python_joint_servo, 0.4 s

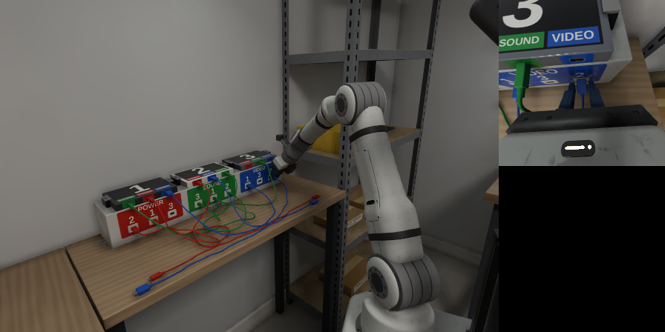R joints 49 24 98 41 27 -60, 541 -454 53, 60 -24 -76, -37 -93 0, 25. Torso joints 309. Camera 94 611 481, 44 -84 -31, -89 -45 -5
arm.servo_j([0.857, 0.420, 1.715, 0.718, 0.471, -1.043])
arm.gripper.move(0.025)
torso.move(0.309)

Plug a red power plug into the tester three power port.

arm.servo_j([0.869, 0.352, 1.781, 0.696, 0.453, -0.999])
